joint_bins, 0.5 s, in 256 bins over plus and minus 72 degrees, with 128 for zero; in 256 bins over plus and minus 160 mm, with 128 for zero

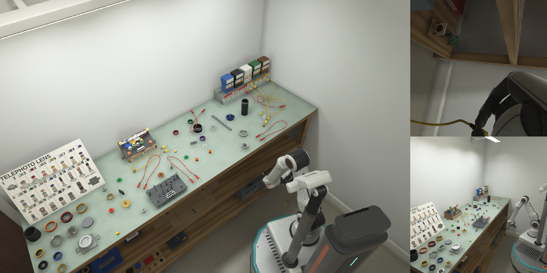R joints -12 26 137 -103 66 75, 430 -149 429, -36 -68 -63, 91 -42 -7, 0, tips 24 53 154, 26 79 156, 9 64 89, -14 61 80, -31 59 72. Torso joints 113. Base. Camera -491 652 2110, 68 -14 -72, -26 -96 -7

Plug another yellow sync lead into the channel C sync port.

120 120 131 133 134 118 0 128 127 128 128 129 128 128 128 128 128 128 128 128 128 128 128 128 128 128
